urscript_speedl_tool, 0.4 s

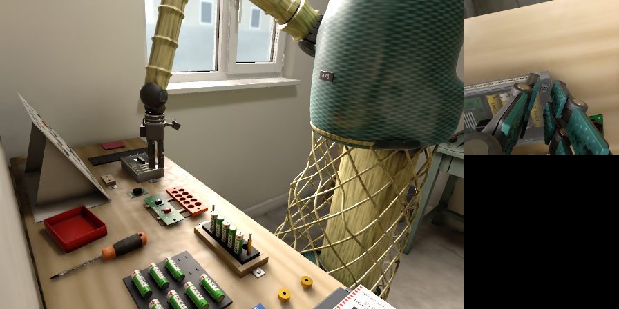R -239 422 937, 0 100 0, 20 0 -98, 18. Base. Camera 484, 2 38 93, 100 -6 0

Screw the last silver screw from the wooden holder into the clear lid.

speedl(in_tool([0.011, 0.028, 0.000, 0.00, -0.01, -2.24]), a=5)
rq_move(215)
set_base([0.000, 0.000, 0.000])
